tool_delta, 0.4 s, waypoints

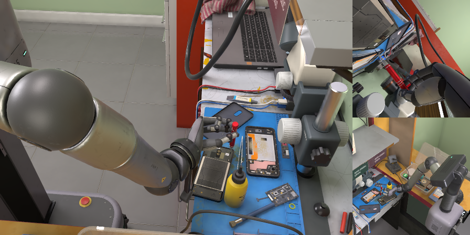R 120 532 499, 98 2 21, -22 2 98, 5, tips 16 30 104, 20 49 106, 4 47 105, -9 36 46. Camera 654, 0 70 71, 100 0 0

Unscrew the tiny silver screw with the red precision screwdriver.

R500503500567502501495t499516494i498492497m500493497r500500500
